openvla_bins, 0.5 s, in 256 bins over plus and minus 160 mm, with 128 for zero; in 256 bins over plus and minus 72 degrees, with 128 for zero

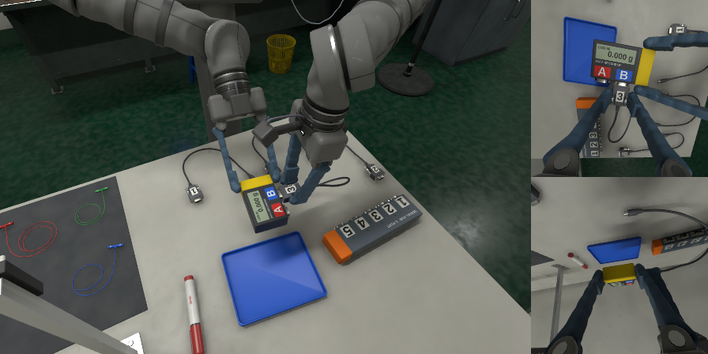R -20 5 557, 23 97 9, 94 -25 22, 59. L 54 19 545, -16 65 75, -32 -75 58, 29. Camera 568, 2 -63 -78

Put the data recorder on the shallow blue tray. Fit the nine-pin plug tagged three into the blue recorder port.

125 129 127 128 128 129 100 130 128 129 128 128 129 1
